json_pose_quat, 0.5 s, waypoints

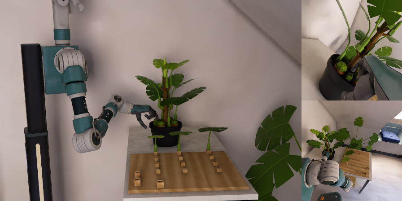R 471 -34 122, 50 -5 -86, 86 -8 51, 39, tips 15 10 124, 15 83 125, 6 44 74, -10 40 66, -21 39 59. Base. Camera -196 -1810 594, 35 92 -19, 93 -36 -2
{"arm": {"position": [0.471, -0.034, 0.122], "rotation": [0.193, 0.714, 0.650, 0.177], "gripper": 0.039, "thumb": [0.015, 0.010, 0.124], "index": [0.015, 0.083, 0.125], "middle": [0.006, 0.044, 0.074], "ring": [-0.010, 0.040, 0.066], "little": [-0.021, 0.039, 0.059]}, "base": [0.000, 0.000, 0.000]}

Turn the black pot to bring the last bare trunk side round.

{"arm": {"position": [0.480, -0.034, 0.105], "rotation": [0.193, 0.714, 0.650, 0.178], "gripper": 0.038, "thumb": [0.015, 0.011, 0.124], "index": [0.015, 0.082, 0.125], "ring": [-0.010, 0.040, 0.065], "little": [-0.022, 0.039, 0.060]}}
